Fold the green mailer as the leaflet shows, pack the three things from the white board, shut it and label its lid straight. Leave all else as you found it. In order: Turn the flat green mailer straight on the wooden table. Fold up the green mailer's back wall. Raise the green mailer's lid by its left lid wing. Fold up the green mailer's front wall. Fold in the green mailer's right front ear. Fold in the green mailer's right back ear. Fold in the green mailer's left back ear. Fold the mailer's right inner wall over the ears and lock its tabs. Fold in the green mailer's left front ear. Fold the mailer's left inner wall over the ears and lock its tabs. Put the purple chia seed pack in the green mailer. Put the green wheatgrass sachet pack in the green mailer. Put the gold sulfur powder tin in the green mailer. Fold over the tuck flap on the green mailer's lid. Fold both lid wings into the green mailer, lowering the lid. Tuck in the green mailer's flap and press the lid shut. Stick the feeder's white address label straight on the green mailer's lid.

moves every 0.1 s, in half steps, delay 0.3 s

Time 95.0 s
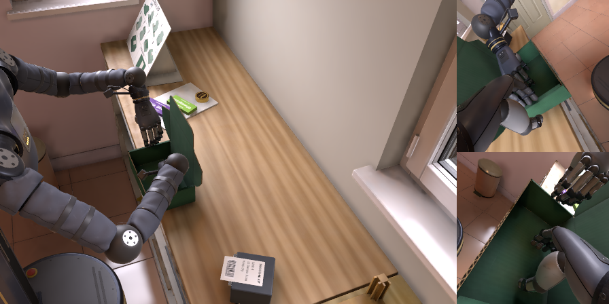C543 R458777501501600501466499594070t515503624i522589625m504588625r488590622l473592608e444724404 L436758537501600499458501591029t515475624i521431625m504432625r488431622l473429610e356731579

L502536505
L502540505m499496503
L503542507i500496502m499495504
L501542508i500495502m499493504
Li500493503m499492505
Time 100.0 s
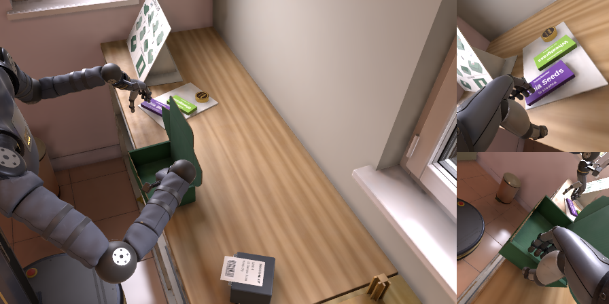C543 R460764478500600500449500586030t515525624i521569626m504569625r488570622l473572609e444717387 L421768602500600500442500418070t515496625i521410625m504410625r488410622l473409608e327737576

R500502500t500505500i500494500m500495500r500494500l500495500
Rt500505500i500493500m500495500r500494500l500495500
Rt500504500i500494500m500495500r500494500l500495500
Rt500505500i500494500m500495500r500494500l500495500
R500502500t500505500m500495500l500494500
Rt500503500i500498499m500499500r500497499l500495500
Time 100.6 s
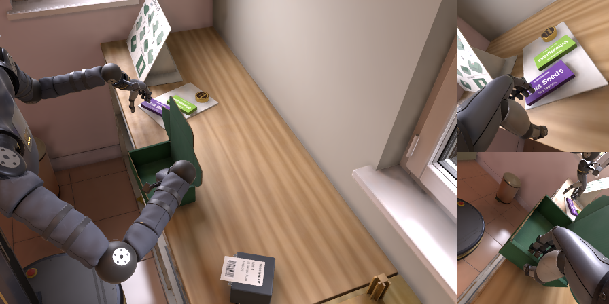C543 R460765478500600500449500586015t515531625i521561626m504562625r488561622l473565609e444717387 L421768602500600500442500418070t515496625i521410625m504410625r488410622l473409608e327737576

Rt500507497i499494498m500499499r500495499l500493500
R500502500t501513495i499491497m500498499
Rt501514495i499490497m500498499
hold
Ri499491496
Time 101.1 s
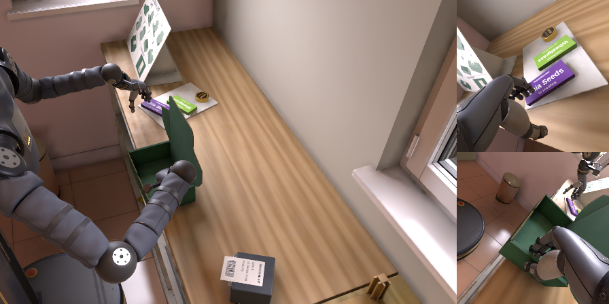C543 R460765478500600500449500586007t515535624i521557626m504557625r488554622l473556610e444717387 L421768602500600500442500418070t515496625i521410625m504410625r488410622l473409608e327737576

hold
Rt501512496i500492497 B501500500
Rt501511496 B510500500
Rt501512496 B524500500
B536500501
B539500502
B532500502
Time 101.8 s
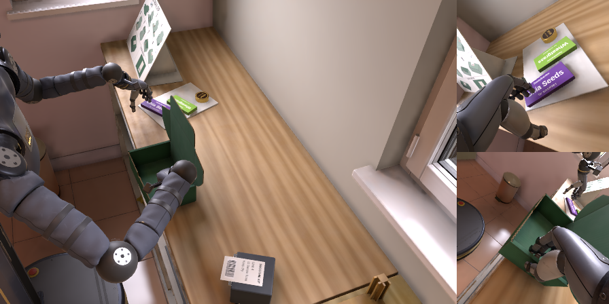C543 R463764479501600500449500586006t515536624i522556625m504556624r488554622l473554610e448717389 L424767603501600500442500418070t515496625i521410625m504410625r488410622l473409608e332737578

B517500501
hold
Rr500497498 L489492496502498499500
hold
R503502501
